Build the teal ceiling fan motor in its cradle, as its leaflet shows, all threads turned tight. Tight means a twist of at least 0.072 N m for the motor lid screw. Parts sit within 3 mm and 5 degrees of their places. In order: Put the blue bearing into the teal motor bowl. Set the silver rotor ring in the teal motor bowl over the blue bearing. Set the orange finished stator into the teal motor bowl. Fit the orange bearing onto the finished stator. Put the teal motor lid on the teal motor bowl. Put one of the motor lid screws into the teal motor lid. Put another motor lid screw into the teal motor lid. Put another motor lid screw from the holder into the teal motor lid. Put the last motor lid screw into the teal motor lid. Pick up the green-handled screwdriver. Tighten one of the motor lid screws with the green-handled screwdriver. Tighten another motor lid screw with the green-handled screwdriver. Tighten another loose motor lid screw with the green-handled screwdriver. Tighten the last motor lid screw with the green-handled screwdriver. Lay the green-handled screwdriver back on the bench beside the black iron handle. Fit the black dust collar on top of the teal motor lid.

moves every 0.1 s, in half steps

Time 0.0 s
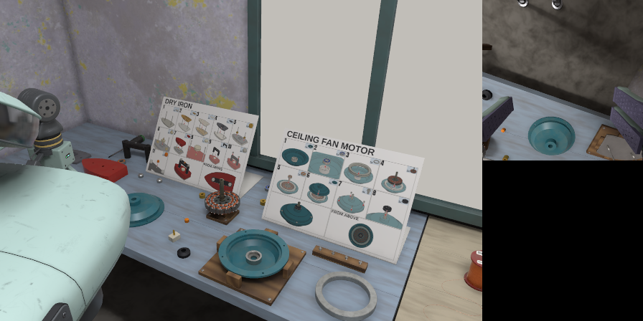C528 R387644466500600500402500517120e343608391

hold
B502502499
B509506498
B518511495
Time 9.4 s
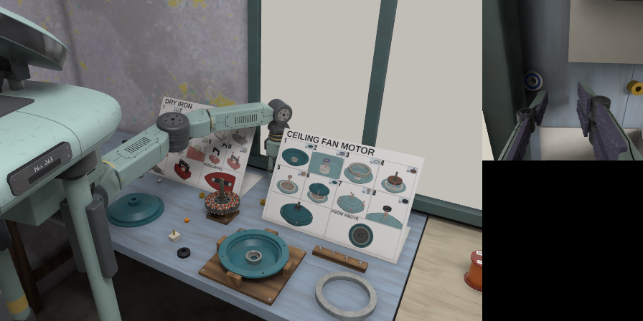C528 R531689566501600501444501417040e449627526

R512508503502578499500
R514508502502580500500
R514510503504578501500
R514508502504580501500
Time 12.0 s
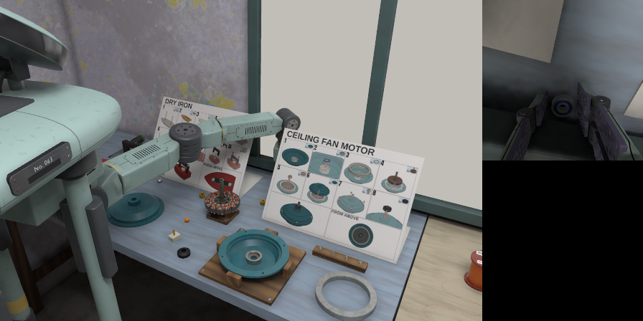C528 R539696570503599511404500529040e459633520

R500500500
hold
R500500500
hold
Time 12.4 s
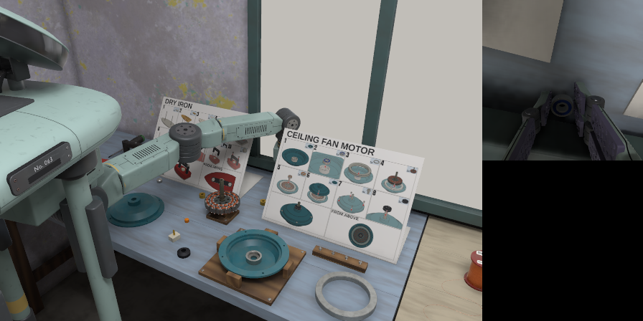C528 R539696570503599511404500529030e459633520

hold
R493500496
R484498492496500501500
R474498489493500502500
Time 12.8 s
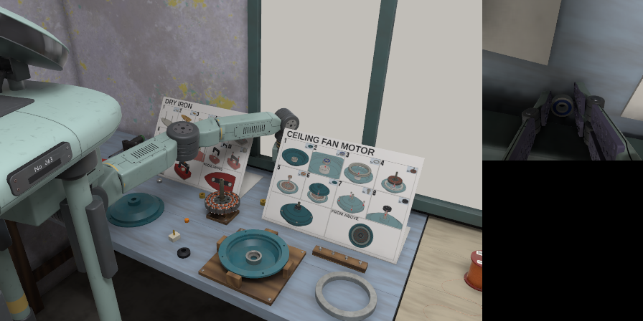C528 R538696570503599510404500529030e456633522

R470498488491500502500
R468498488491500502500
R466498487489500503500
R470498488491500504500
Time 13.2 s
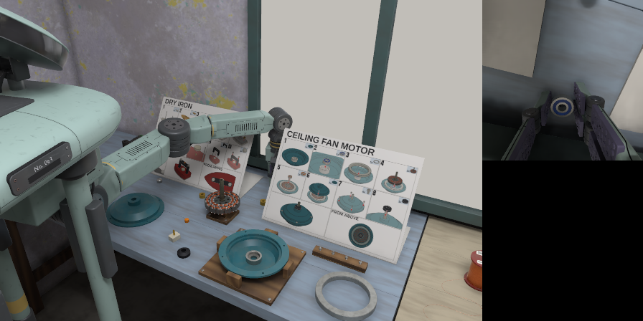C528 R531696567501600504404500529030e449632526

R475498492493500502512
R485498494496500501500
hold
hold
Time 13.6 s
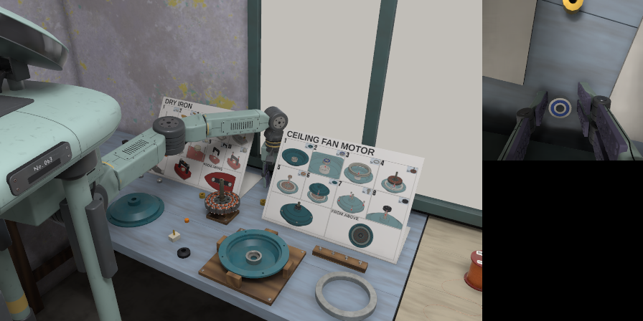C528 R528696566500600500404500529042e446631528

R501502502
R502502507
R503502513
R504502516
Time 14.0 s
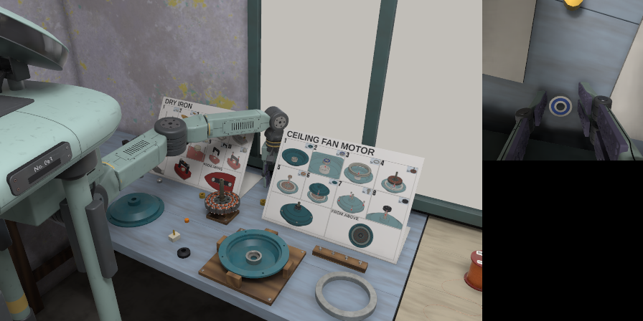C528 R528696567500600500404500529042e447632527

R504502516
hold
hold
hold
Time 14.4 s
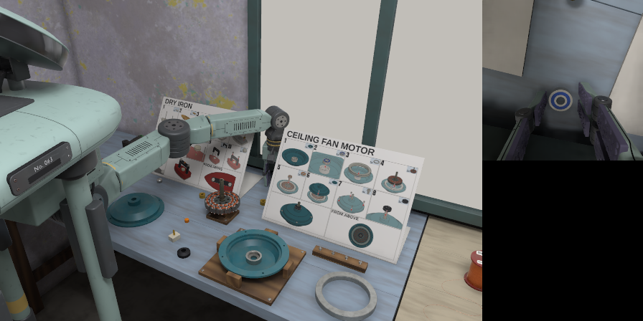C528 R529696569500600500404500529042e450633526

R503498503
R505498503
R506500501500500500460
R502500500500500500460
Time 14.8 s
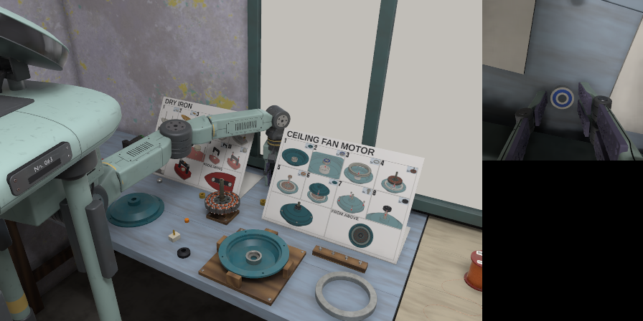C528 R530696570500600500404500529040e451633525

R500500500500500500460
R500500500500500500463
hold
hold
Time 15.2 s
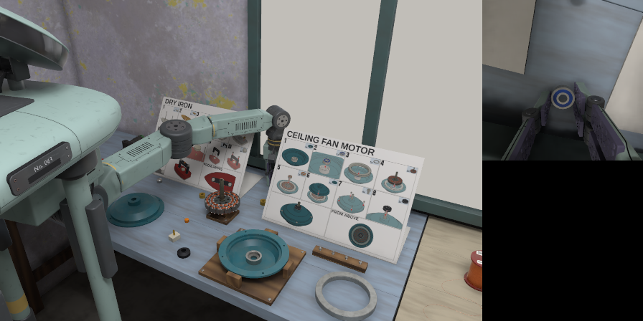C528 R530696570500600500404500529030e451633525

hold
hold
hold
hold
R500484500
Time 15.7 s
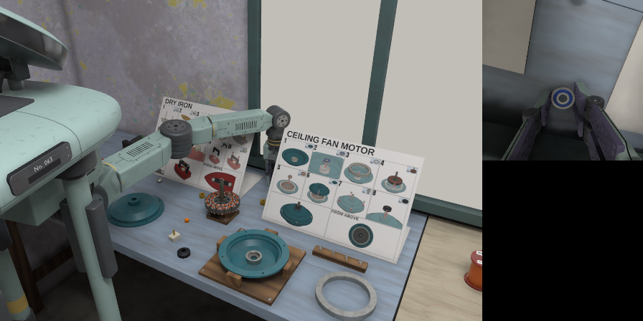C528 R530696570500600500404500529030e451633525

R500464500
R498438500
R496426493
R481438470
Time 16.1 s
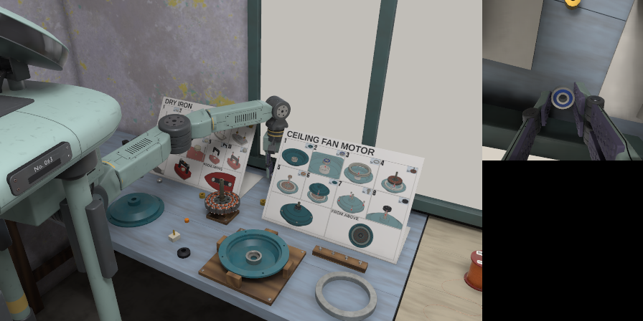C528 R529686569500600500404500529030e450627525

R465456444
R450476423
R441488408e405464533
R441496406e414470523
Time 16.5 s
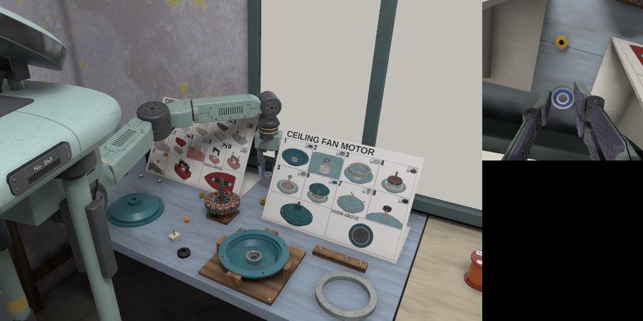C528 R521679555500600501404500529030e433620532

R440500404
R445500401
R449498400
R457498396
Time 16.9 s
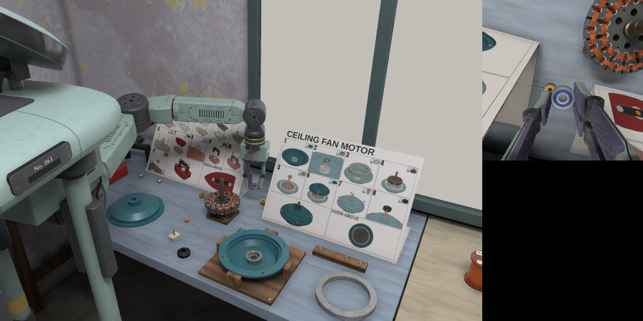C528 R509679535500600501404500529030e418615535

R465498396
R474498390
R483496388
R492498386
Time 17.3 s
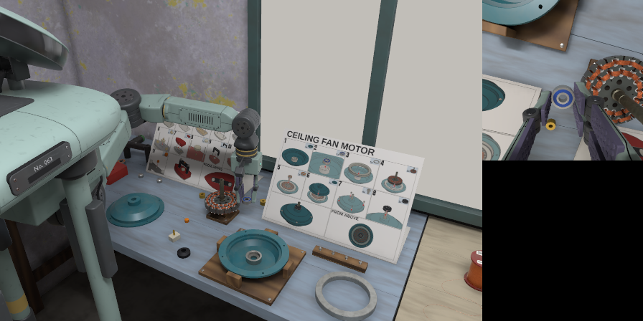C528 R503678514500600501404500529030e415612535

R500498388
R508498387
R513498392
R516498390
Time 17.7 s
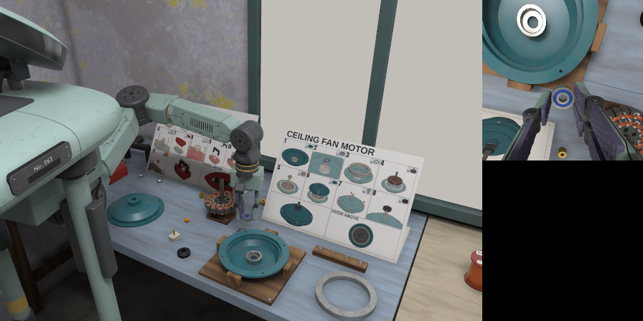C528 R504678491500600501404500529030e424609532

R517498393e565498480
R517500395e570520483
R515506401e569522481
R512522431e552520484
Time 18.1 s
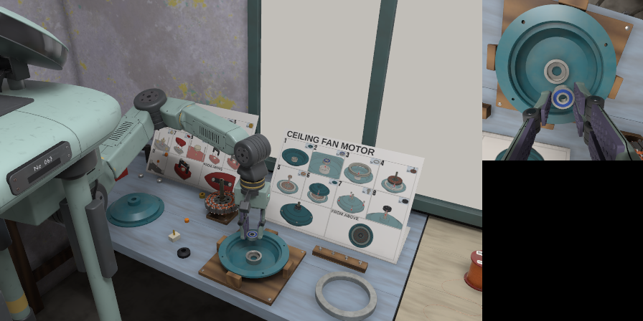C528 R507678470500600500404500529030e438611528

R505540466
R502540492
R500530498
R500514500
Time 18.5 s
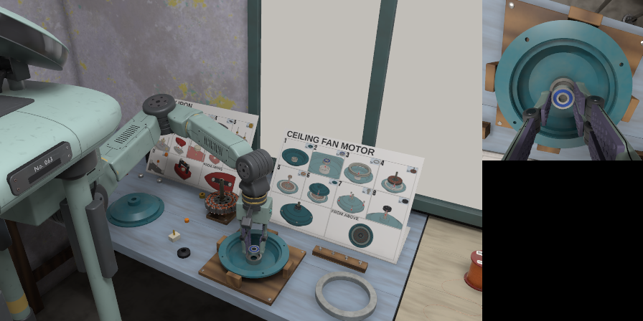C528 R508685465500600500404500529030e442614527

hold
hold
hold
hold
R500502500
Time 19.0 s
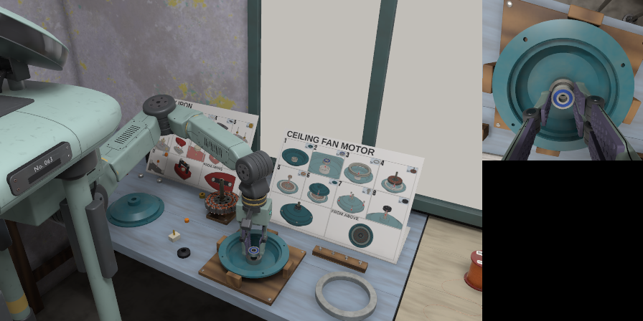C528 R508686465500600500404500529030e442614527

R500504502
R500508502
R500508502
R500508500
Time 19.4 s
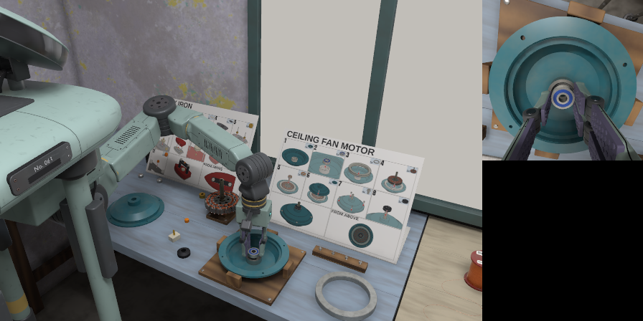C528 R508687466500600500404500529030e442615527

R500508498
R500508498
R500508500
R500506500
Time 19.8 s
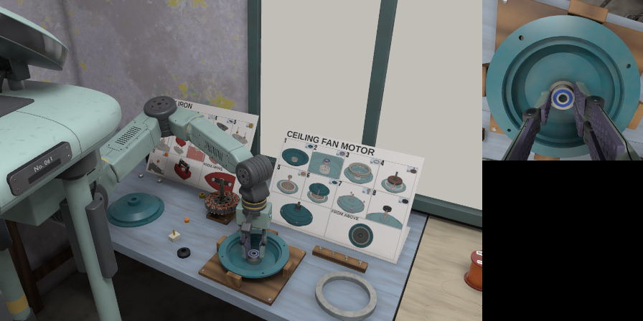C528 R508689466500600500404500529030e443616527

hold
hold
hold
R500500500500500500515
hold
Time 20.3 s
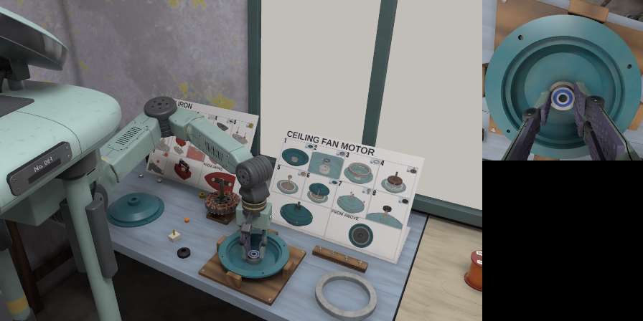C528 R508689466500600500404500529032e443616527

hold
hold
hold
hold
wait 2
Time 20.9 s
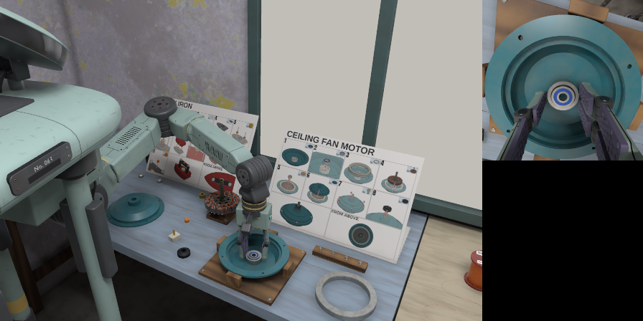C528 R508689466500600500404500529045e443616527

R500482500
R502460500500500500495
R507438496500502500500
R518428488500508500500
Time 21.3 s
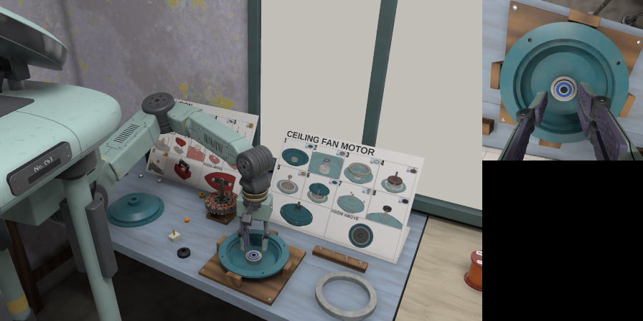C528 R509680465500600500404500530040e442613526

R544448466500522500500
R572476446500534500500
R585498435500542500500
R587502436500542500500
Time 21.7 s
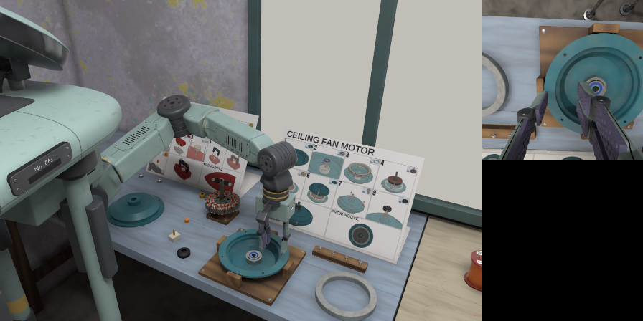C528 R523675454499600500414500552040e455612518

R587500434500542498500
R590500432500542498500
R589502434500542498500
R589502434500542498500
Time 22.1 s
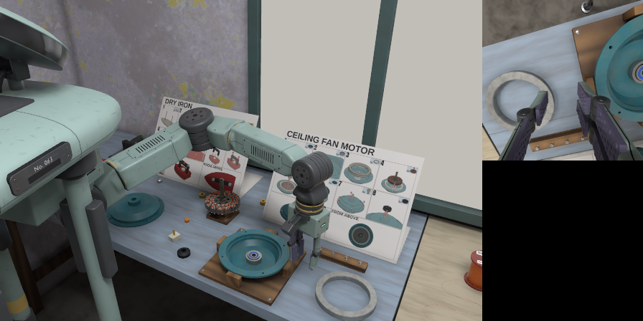C528 R541675441499600500433499574040e472615503

R589502434500542498500
R587500434500542498500
R589500434500544498500
R587504436499542498500
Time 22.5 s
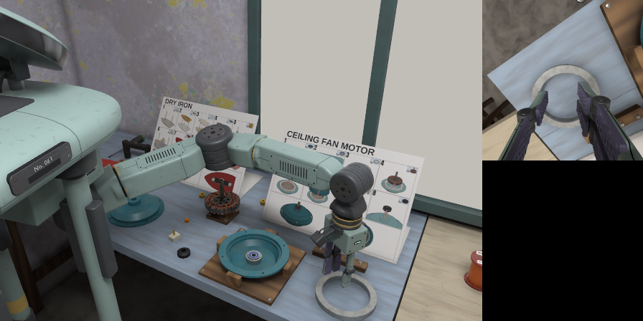C528 R558675427499600500459499591040e485619483

R574518447499534498500
R556532461501526496500
R533538477501516496500
R515534491
